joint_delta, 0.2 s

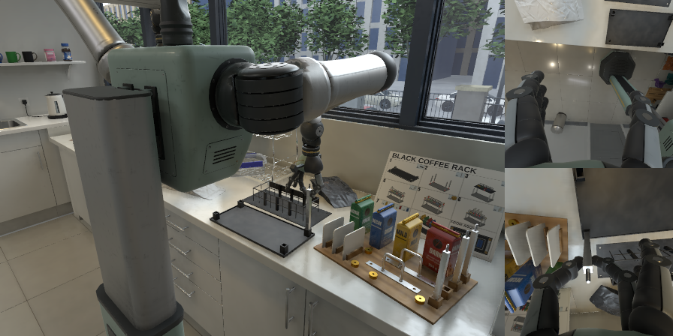R joints 96 8 -116 86 -64 6 79, 537 -10 187, 3 2 -100, 0 100 2, 9, tips 0 -16 144, 23 80 145, 0 10 146, -23 80 145. L joints 21 141 -7 120 -79 50 -158, 307 469 550, 0 0 -100, 0 -100 0, 126, tips 0 76 145, 23 -74 147, 0 -74 147, -23 -74 147. Torso joints 870. Base. Camera -341 -598 661, 67 66 -34, 70 -71 -2

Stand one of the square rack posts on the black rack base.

R489492495484502501493491t500511496i500500500m500483493r500500500 B500500500
